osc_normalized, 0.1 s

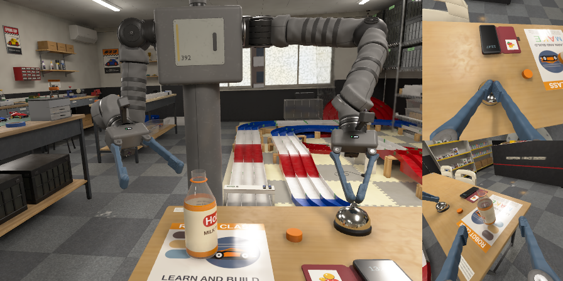R 578 -115 844, 68 54 -50, 62 -79 0, 124. L 604 336 777, 58 -21 -79, -34 -94 0, 0. Camera 1216 2 1049, -98 2 -21, 3 100 -3

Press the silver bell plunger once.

[0.000, 0.000, 0.000, 0.000, 0.000, 0.000, -1.00, 0.000, 0.000, 0.057, 0.000, 0.000, 0.000, 1.00]
